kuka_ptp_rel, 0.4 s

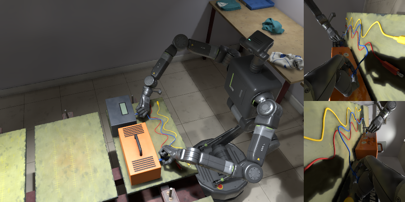R joints 108 27 -141 77 27 14 25, 647 -125 47, 68 4 -73, -5 100 0, 2, tips 17 35 106, 18 58 108, 6 45 63, -10 43 56, -22 42 51. L joints 43 43 -33 92 75 -57 -80, 590 223 46, 67 2 -74, -3 100 0, 2, tips 18 -35 106, 18 -58 108, 6 -46 62, -10 -43 56, -22 -42 51. Torso joints 303. Base. Camera 824 905 1286, -17 -66 -73, -97 25 1

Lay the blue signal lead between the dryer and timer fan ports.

R: PTP_REL {A1 -0.24, A2 -0.62, A3 -0.17, A4 -1.12, A5 0.05, A6 0.59, A7 0.36}
R: GRIP(0.5)
R: SET_thumb({thumb_x 0.8, thumb_y 1.0, thumb_z -0.3})
R: SET_index({index_x 0.8, index_y -1.2, index_z -0.1})
L: PTP_REL {A1 0.77, A2 -0.55, A3 -0.13, A4 -1.35, A5 0.29, A6 -0.24, A7 -0.78}
L: GRIP(0.0)
L: SET_index({index_x 0.6, index_y 0.9, index_z -0.8})
